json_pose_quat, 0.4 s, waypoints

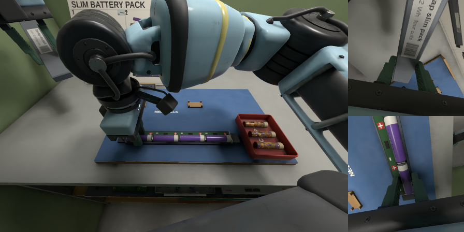R 415 37 40, 1 0 -100, -97 23 -1, 24. L 616 230 179, 0 -1 -100, 48 -88 1, 39. Base. Head -13 49. Camera 238 -17 302, 64 -14 -75, -22 -98 0
{"right": {"position": [0.415, 0.037, 0.040], "rotation": [0.004, -0.622, 0.783, -0.003], "gripper": 0.024}, "left": {"position": [0.616, 0.230, 0.179], "rotation": [0.007, 0.969, 0.247, -0.001], "gripper": 0.039}, "base": [0.000, 0.000, 0.000], "head": [-0.220, 0.851]}

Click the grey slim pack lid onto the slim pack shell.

{"right": {"position": [0.418, 0.028, 0.070]}, "left": {"position": [0.595, 0.197, 0.172], "rotation": [0.011, 0.959, 0.282, -0.013], "gripper": 0.026}}
